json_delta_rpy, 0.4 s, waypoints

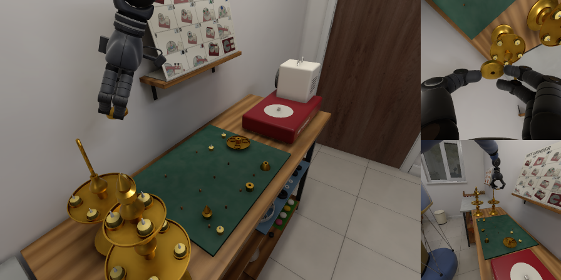R 886 -89 1136, 26 32 -91, -70 71 5, 34, tips 0 -29 159, 15 33 161, -15 22 158. Base. Camera 421 186 1373, 47 -67 -57, -84 -55 -5

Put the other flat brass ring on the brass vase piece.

{"arm": {"position": {"x": 0.8, "y": 81.0, "z": 39.6}, "rotation": {"roll": 0.4, "pitch": 0.0, "yaw": 16.7}, "grip": 0.13, "thumb": {"thumb_x": 0.0, "thumb_y": 7.2, "thumb_z": -3.7}, "index": {"index_x": 0.0, "index_y": -12.0, "index_z": -4.7}, "middle": {"middle_x": 0.0, "middle_y": 0.2, "middle_z": 0.1}}}
